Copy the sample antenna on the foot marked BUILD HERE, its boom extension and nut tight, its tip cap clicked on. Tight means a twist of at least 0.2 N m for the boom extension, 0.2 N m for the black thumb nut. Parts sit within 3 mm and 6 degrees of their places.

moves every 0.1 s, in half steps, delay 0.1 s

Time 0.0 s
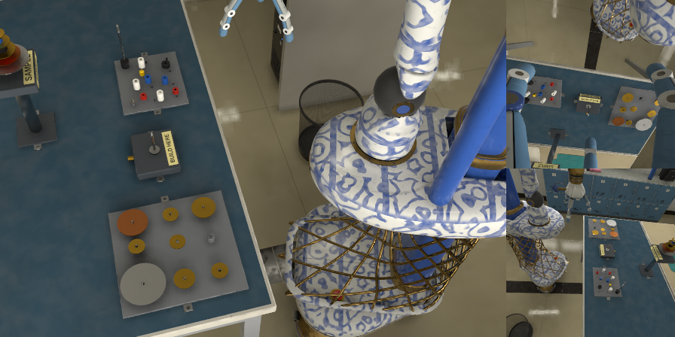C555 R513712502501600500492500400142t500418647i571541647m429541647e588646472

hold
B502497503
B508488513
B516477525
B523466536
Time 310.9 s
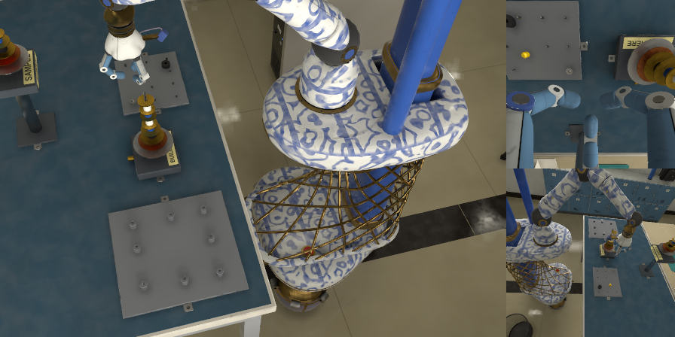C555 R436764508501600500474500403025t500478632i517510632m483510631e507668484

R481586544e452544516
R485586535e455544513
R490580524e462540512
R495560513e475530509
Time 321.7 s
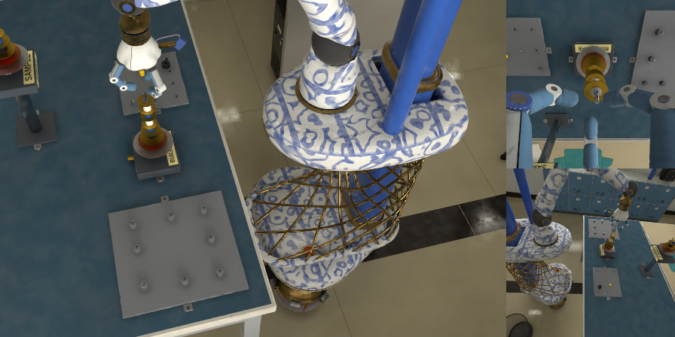C555 R450740480500600500475500403034t500475633i521513633m478512633e529657480

R499520593500480500500
R500530598502472501500e483500523
R500536596502468501500
R500540591502466501500
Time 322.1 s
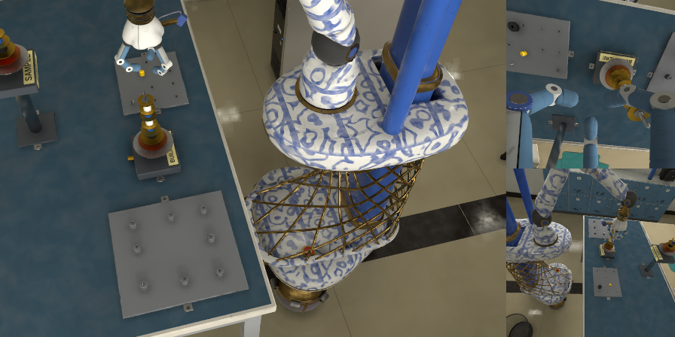C555 R450744497500600499489499401034t500475633i522513633m478512633e527655487

R500542587503466499500
R500542581503466499500
R500544576502464501500
R500544576501464503500
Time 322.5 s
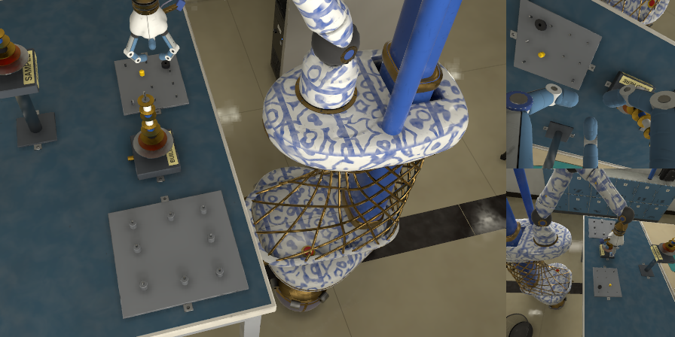C555 R451755518500600500519500402034t500475633i522513633m478512633e520657492

R500546576500466500500e463516526
R500552576500464500500e458522528
R500556576502464501500
R502562577502466501500
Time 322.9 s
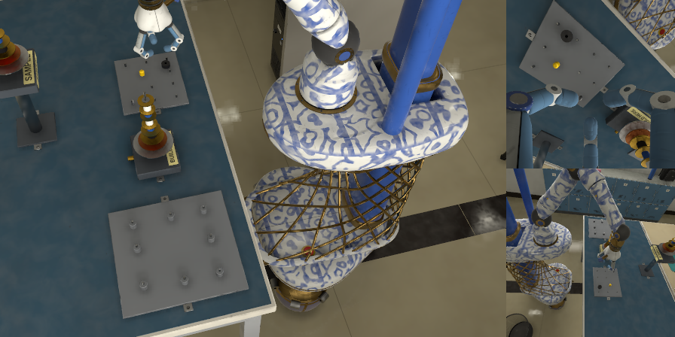C555 R450764533501600499541499409034t500475633i522513633m478512633e512661499

R501568574502468501500e461526560
R501574570502470501500e468526575
R501576559502478501500e474528580
R501574544501486503500e479528574
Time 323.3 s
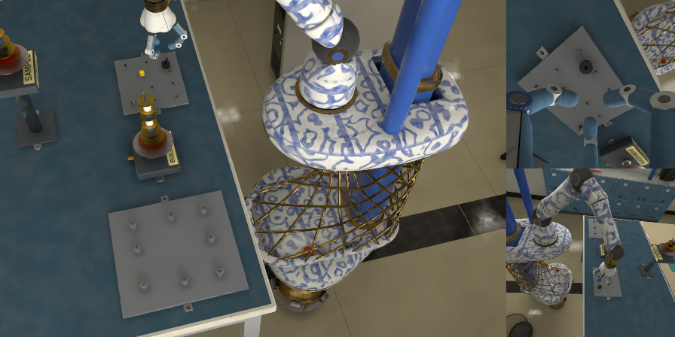C555 R451781551501600500564499423034t500475633i522513633m478512633e503667512

R500558526e486522553
R500538511e492516534
R501518503500500500500
hold
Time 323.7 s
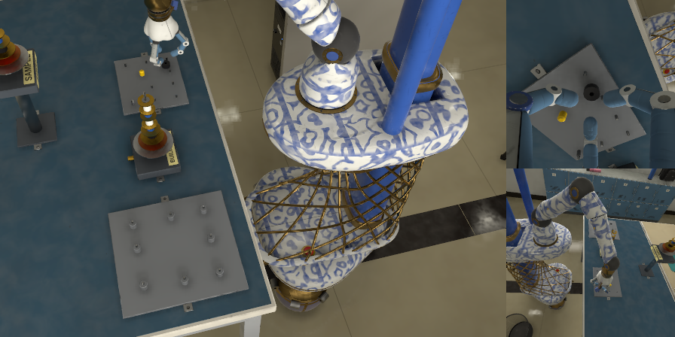C555 R451792556500600500567500426034t500475633i522513633m478512633e499672524

hold
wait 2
R499512497e498504510
R499524497e497510518
R500532500e495512522
